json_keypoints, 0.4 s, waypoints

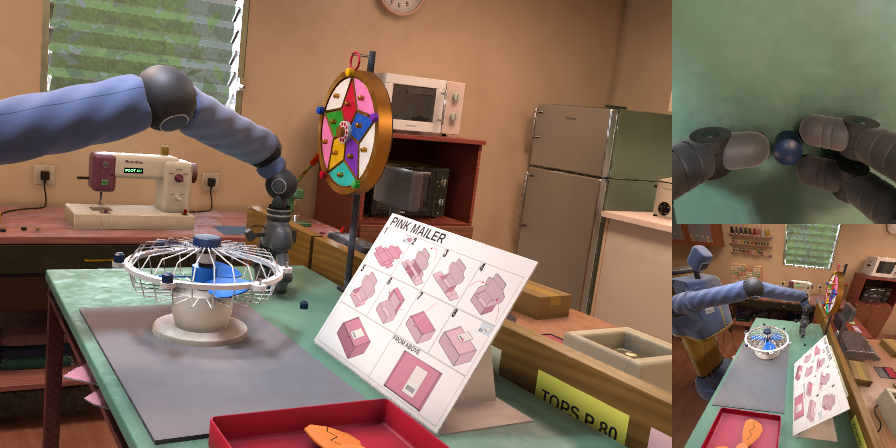R 865 251 863, 0 0 -100, -30 95 0, 18, tips 0 -21 159, 15 20 160, -15 19 160. Base. Camera 639 -1498 1333, 20 97 -16, 98 -19 10
{"arm": {"points": [865.0, 250.3, 982.9, 870.8, 232.2, 862.8, 859.4, 268.8, 862.9], "thumb": [0.0, -21.4, 158.5], "index": [15.2, 19.5, 160.2], "middle": [-15.2, 19.5, 160.2]}, "base": [0.0, 0.0, 0.000]}

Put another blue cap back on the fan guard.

{"arm": {"points": [865.0, 250.3, 983.0, 869.4, 236.8, 863.0, 860.9, 264.1, 863.0], "thumb": [0.0, -16.4, 158.5], "index": [15.2, 14.5, 160.2], "middle": [-15.2, 14.5, 160.2]}}
